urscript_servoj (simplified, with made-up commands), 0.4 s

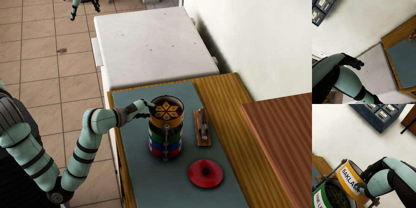R joints 16 31 35 133 60 -87 31, 476 -427 211, 64 -8 -77, 76 -9 64, 1, tips 15 34 103, 18 48 104, 3 47 102. L joints 147 34 -89 79 136 -103 106, 459 -67 427, 0 0 -100, -100 0 0, 81, tips 13 10 103, 18 -89 104, 3 -90 105. Torso joints 228. Base. Camera -45 -1180 1141, 42 58 -69, 81 -59 0
right: servoj([0.2748, 0.5485, 0.6131, 2.3208, 1.0417, -1.5250, 0.5404])
right: rq_move(251)
right: set_thumb([0.015, 0.034, 0.103])
right: set_index([0.018, 0.048, 0.104])
right: set_middle([0.003, 0.047, 0.102])
left: servoj([2.5661, 0.6014, -1.5587, 1.3719, 2.3820, -1.7895, 1.8543])
left: rq_move(0)
left: set_thumb([0.013, 0.010, 0.103])
left: set_index([0.018, -0.089, 0.104])
left: set_middle([0.003, -0.090, 0.105])
set_torso([0.228])
set_base([0.000, 0.000, 0.0000])

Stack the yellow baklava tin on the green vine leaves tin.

right: servoj([0.2083, 0.4485, 0.5961, 2.3077, 0.9644, -1.3946, 0.4123])
right: rq_move(255)
right: set_thumb([0.016, 0.049, 0.096])
right: set_index([0.017, 0.039, 0.100])
right: set_middle([0.004, 0.040, 0.098])
left: servoj([2.5678, 0.6015, -1.5584, 1.3712, 2.3833, -1.7908, 1.8544])
set_base([0.000, 0.000, 0.0001])
